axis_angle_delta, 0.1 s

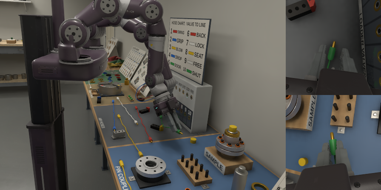R 473 -234 122, 43 -39 -81, -81 -56 -16, 14. L 453 132 54, -3 51 -86, 100 6 0, 30. Base. Camera 297 -1110 550, 3 95 -31, 100 -2 4

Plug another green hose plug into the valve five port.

right position: 0.0 0.0 0.0; rotation: -0.99 -0.14 -0.07 0.1; gripper: 0.0
left position: 0.0 -0.2 -2.0; rotation: 0.01 0.02 -1.00 4.0
base: 0.0 0.0 0.0
